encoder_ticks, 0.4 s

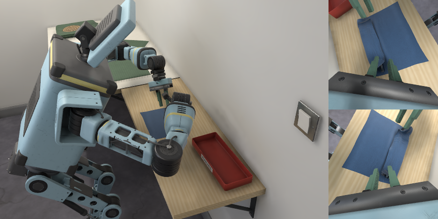R joints 104 46 -76 116 92 -68 -61, 459 -90 53, 0 52 -86, 79 52 31, 25. L joints 105 45 -77 116 91 -66 -59, 463 80 53, 1 -52 -85, -80 51 -32, 26. Torso joints 339. Base. Camera 119 -1259 936, 21 81 -55, 96 -28 -5
3236,2570,1183,3372,3092,1278,1358,25,3246,2556,1168,3364,3086,1295,1374,26,339,0,0,2048

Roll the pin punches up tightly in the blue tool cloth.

3288,2549,1167,3428,3090,1174,1307,37,3300,2531,1150,3418,3084,1188,1324,38,339,0,0,2048
